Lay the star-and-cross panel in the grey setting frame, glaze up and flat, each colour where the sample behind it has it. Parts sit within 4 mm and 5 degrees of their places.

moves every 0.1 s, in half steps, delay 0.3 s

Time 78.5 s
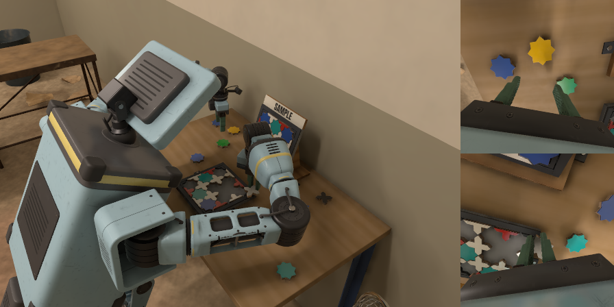C538 R517712481500600500586499449015e535671407 L488712579500600500526500403067e411657569

R470504511500522500500 L496512530501506498500
R485502506502510501500 L497508513
hold
hold
hold
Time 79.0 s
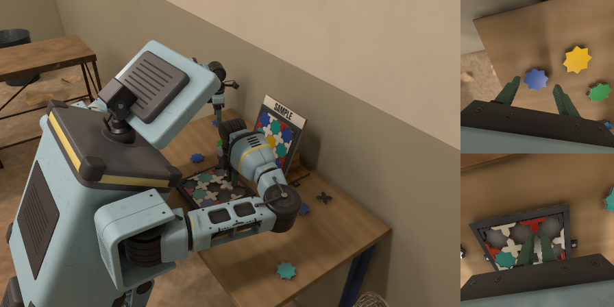C538 R501714487500600500558500419015e532672418 L484715596500600500517500401067e413659569

hold
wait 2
R503506500 L502510501
R503514500 L503520500
R503520500 L501522498
R500520500 L501516498
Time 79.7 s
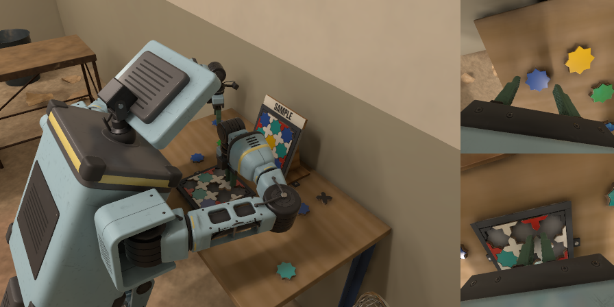C538 R500714487500600500557500418015e532672418 L484716597500600500517500401067e412660569

R500516500 L500512500
R500510500 L500506500
L500502500
hold
R500502500500500500511 L500500500500500500481
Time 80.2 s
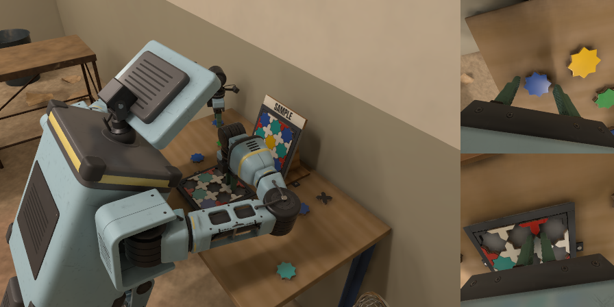C538 R500718487500600500557500418015e531674417 L485720596500600500517500401067e413662569

hold
hold
hold
hold
hold
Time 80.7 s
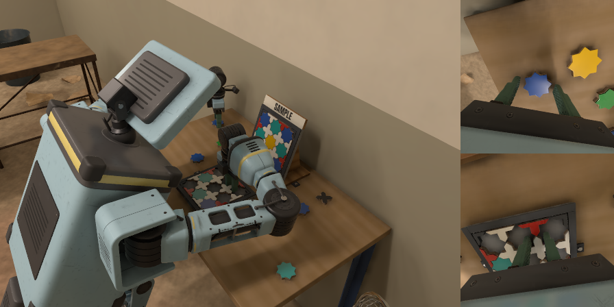C538 R500719487500600500557500418026e531675417 L485721596500600500517500401067e413662569

R500496500 L500498500
R500486500 L500486500
R503474497 L500474497500500500495
R508470481 L500464484
R518474460500500500540 L501462467
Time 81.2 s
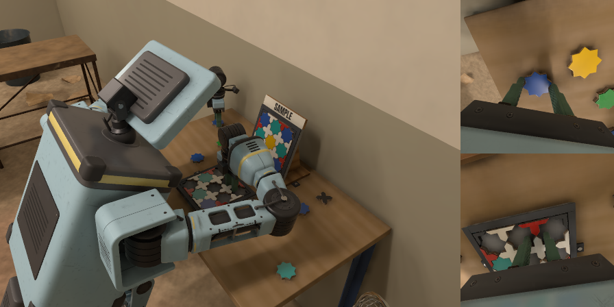C538 R501718487500600500557500418026e532674417 L485720597500600500517500401052e413661569

R527484439500500500540 L504472441500498500500
R537494424500500500538 L504486420e486482504
R539500415 L506494409
R541500412 L505496403499500502500
R542500408497498500500 L505502400499498502500
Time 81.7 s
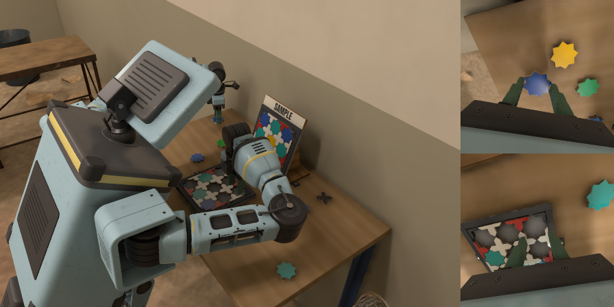C538 R505712477500600501557500418050e534672409 L485712587500600500518500402051e411658570

R544500409 L506500401
R543500411e494492397 L506500401e516490493
R541500409 L505500403e520490491
R542498408 L505500400e525492489
R543500411500498500500 L506500401499498502500e530490486
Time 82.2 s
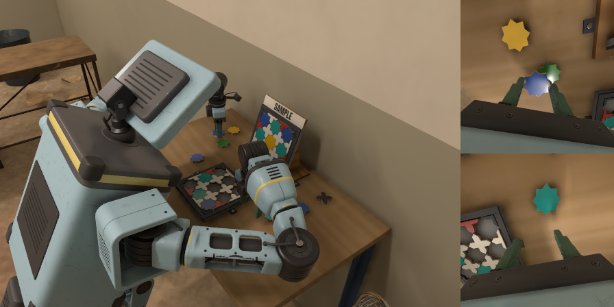C538 R517712453500600500558500418066e537673383 L487712561500600501519501402051e410656569

R543500411 L506500401
R544500409 L506500401
R541502409498500499500 L506500401498498499500
R540504414 L505502406
R537510424 L504504417e540490473
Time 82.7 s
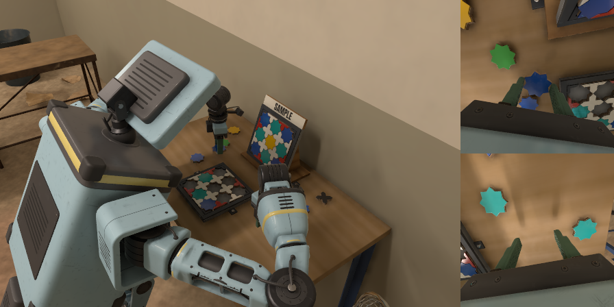C538 R528712428500600500559501419066e530671354 L488712533499600500520501402051e418653566

R530516439 L505504431e537490474
R520516457500498500500 L504502451
R512510473 L501502470
R506506487 L499502486
hold
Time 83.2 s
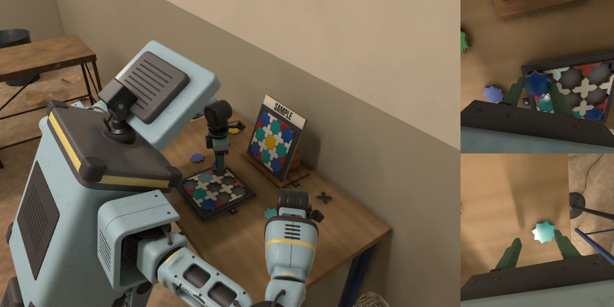C538 R538715407500600500559500419066e517668333 L490713510500600500521500402051e430652558

hold
hold
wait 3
R499512502 L500506500500498500500
R499522502 L500514500500496500500
R500522500 L500516500
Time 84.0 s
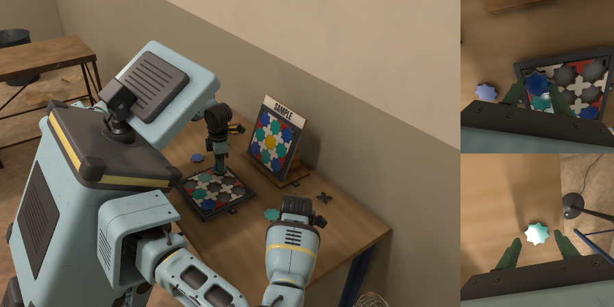C538 R539716405500600500559500420066e516668332 L490713508500600500521500402051e431652558

R502516501 L500514500
R500510500 L500510500
R500506500 L500508500
hold
hold
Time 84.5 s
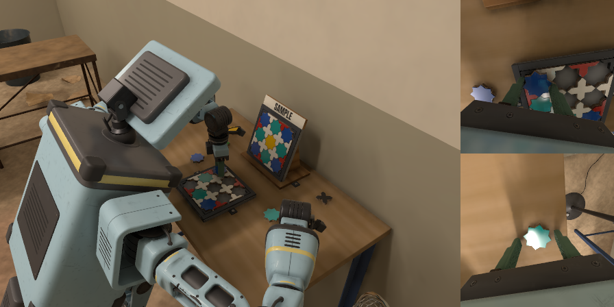C538 R539720406500600500559500420066e516669332 L490716508500600500522500403051e431654558

R500500500498498499482 L500500500500500500510
L500500500500500500508
R500500500500500500500
hold
R500498500 L500498500
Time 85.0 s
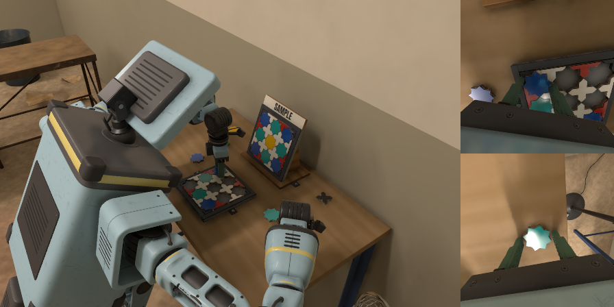C538 R539721406500600500560500420052e516669332 L490717508500600500522500403060e432654558

R500488500500500500495 L500486500
R499474502 L501474506
R491462514500498500500 L498476527500498500500
R480460530500494500500 L498486553500496500508
R465472554500490500500 L496494580500492500500
R454488571500488500500e541502554 L498498594500492500500e454500524
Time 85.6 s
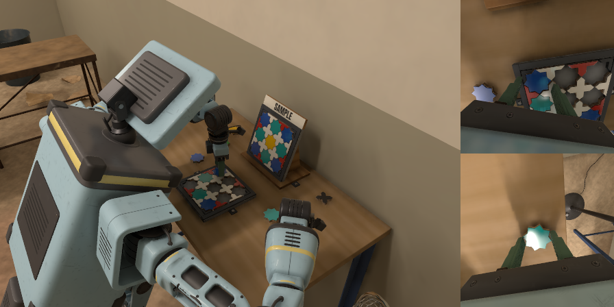C538 R539718406500600500560500420051e516669332 L490714509500600500522500403059e431653558

R447498583500488500500 L497500604500492500500
R444500586500488500500 L500500607500492500500
R444500586500488503500 L506502609502492501500
R443500588502488501500 L513500610503492500500
R443500588500490500500e535504605 L520500607501492498500e495502503
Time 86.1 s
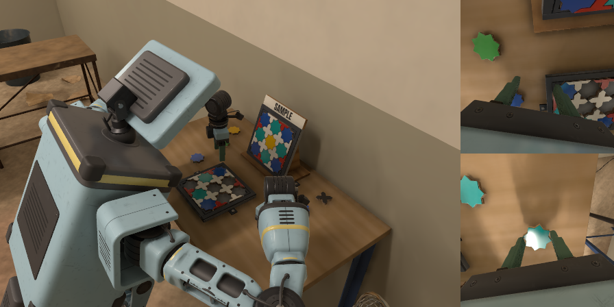C538 R529712421501600500567499425051e525669345 L489712530500600500528500404067e420653564

R443500588500488500500e529500607 L529500607500492500500
R443500588502488501500e519502609 L535500605500492500500
R444500586502488501500e509502611 L538504599501492498500
R444500586500488500500e503502609 L535510583501492498500
R444500586502488501500e495500607 L528516567503492500500
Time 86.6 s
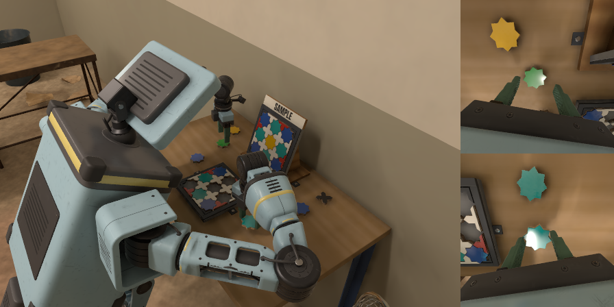C538 R513712445500600499575499433051e536672373 L493712560500600499535500406067e417655566

R452504574502488501500 L520518548503494500500
R462504559500490500500 L514514530
R471504541501492498500 L507506514500498500500
R480504527503494500500
R491502514 L501500498
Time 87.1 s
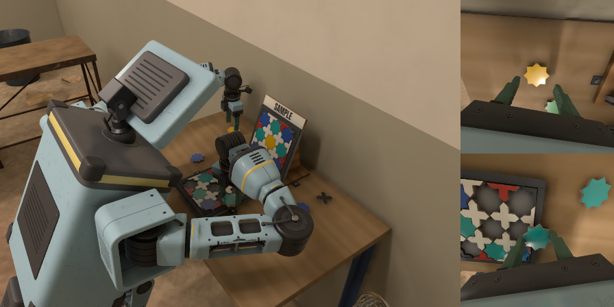C538 R499712468500600499582500442051e536672402 L501715581500600500542500409067e427658562

hold
hold
hold
hold
hold
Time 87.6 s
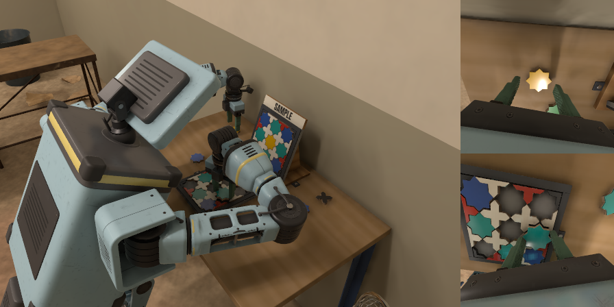C538 R494713474500600500584500446051e534673409 L502716582500600500543500410067e429659560

hold
L500500500501506498500
L501500498501514498500
L501498498500520500500
L503500497499522502500
L503500497500518500500
L500502497500512500500
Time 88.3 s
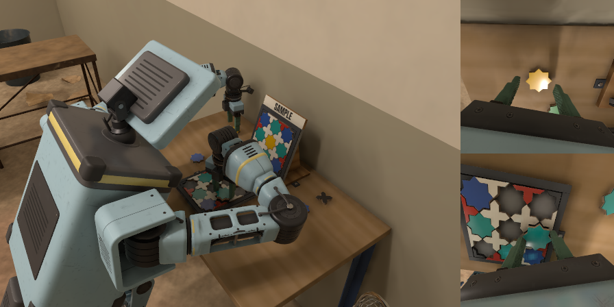C538 R494713474500600500584500446051e534673409 L502716582500600500536500407067e428659561

R498504499 L498510499500506500500
R498510499 L500520500
R500516500 L500522500
R500514500 L500516500
R501510498 L500510500
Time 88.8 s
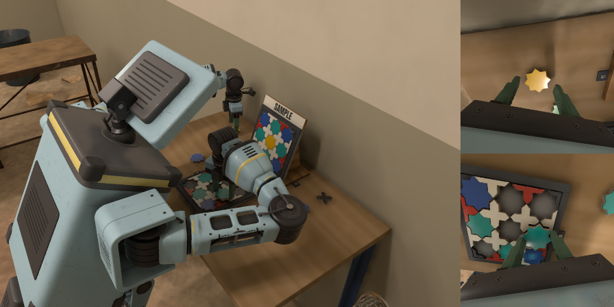C538 R494714474500600500584500446051e534673409 L502717582500600500525500403067e428660561

R500506500 L500506500
R500504500
L500502500
hold
R500500500500500500510 L500500500500500500481
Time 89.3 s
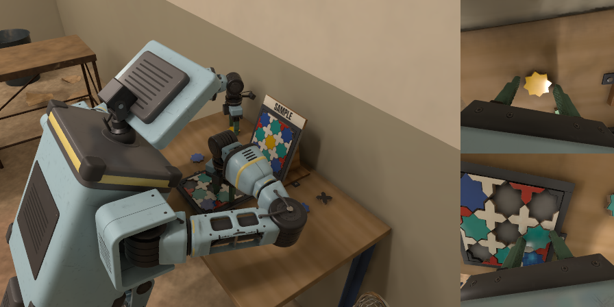C538 R494717474500600500584500446051e534675409 L502720582500600500525500403067e428662561

R500500500500500500509
hold
hold
R500498500 L500498500
R500486500 L500486500500500500495
R503474500 L500472497
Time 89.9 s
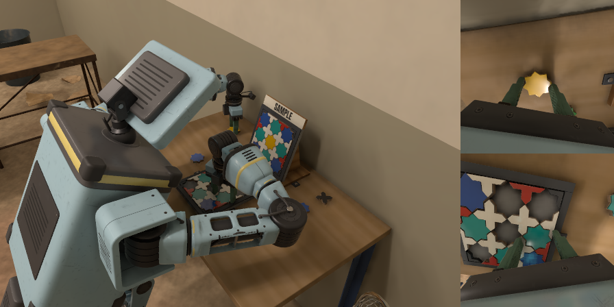C538 R494717474500600500584500446060e534675409 L502721582500600500525500403052e428662561

R527476496500504500500 L493462484
R553484492499508502507 L485460464
R577492488499510502500 L477472440500502500500e461472519
R594498487500510500500 L468488419
R604500485501512498500 L461498406
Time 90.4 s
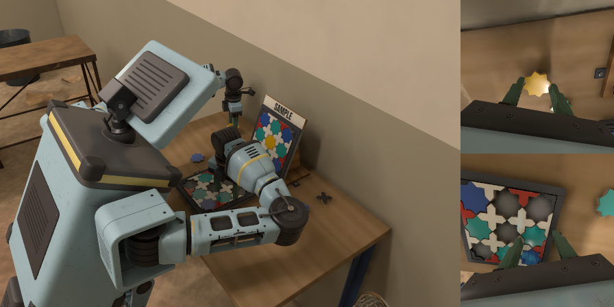C538 R498713473500600500583500444062e535673408 L501714579500600500525500403052e427660561

R608502483500512497500 L464500400
R609500484498512499500 L468500398499502502500
R609500484500512500500e503490474 L472500396e494490501
R609502484501514498500e503486477 L477500393e507486498
R606504484501512498500e501494486 L482500389e519490490
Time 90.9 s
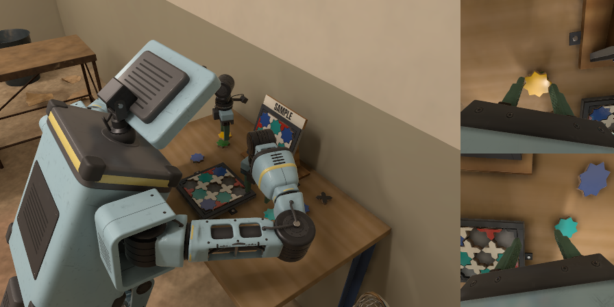C538 R525712469500600500577500436067e537672396 L493712556500600501524501403051e417656567

R591508487501512498500e499502494 L488500392e528492482
R573516490498512499500e500500500 L493500393e539490481
R550516492498508499500e501502506 L494500391498502499500
R532512496501506498500 L496500392
R514506499 L496498392499502502500
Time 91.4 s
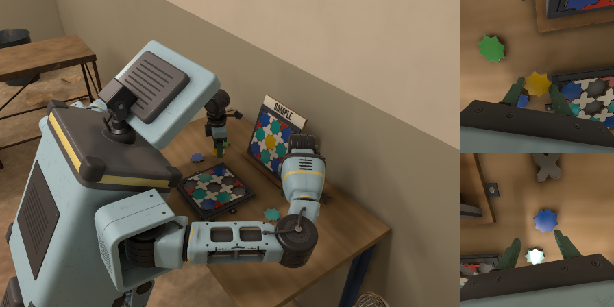C538 R552713465499600500568501427067e537671391 L488712527500600501523501403051e420653565

L496502392499502502500
L497504407
L499504426
L499504448e529494472
R500500500 L498504465
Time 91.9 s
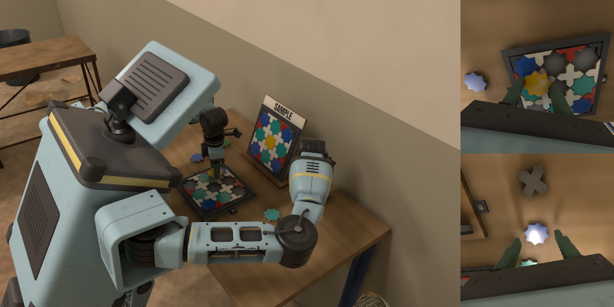C538 R558716465500600500566500425067e537671391 L486712498500600501522501402052e434651555

L498502483
hold
hold
hold
hold
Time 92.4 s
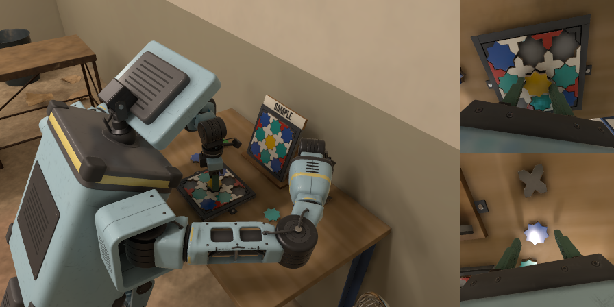C538 R558716465500600500566500425067e537671391 L486713487500600500522500402052e441650549

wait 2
R499512502 L500504500
R497522503 L498510499
R499524502 L498514499
R502516501500498500500 L500514500500502500500
R500510500 L500510500
R500506500 L500508500
R500504500
